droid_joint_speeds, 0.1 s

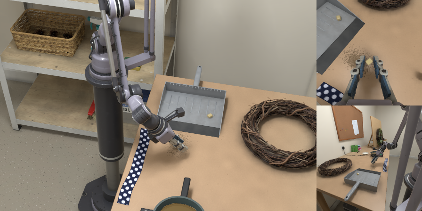R joints 12 36 154 37 90 90, 432 53 44, 13 59 -79, 98 -21 1, 23. Camera 1286 -641 1231, -60 42 -68, 55 83 3

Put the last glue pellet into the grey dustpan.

[-0.40, -0.26, 0.01, -0.05, 0.15, -0.20, 1.00]
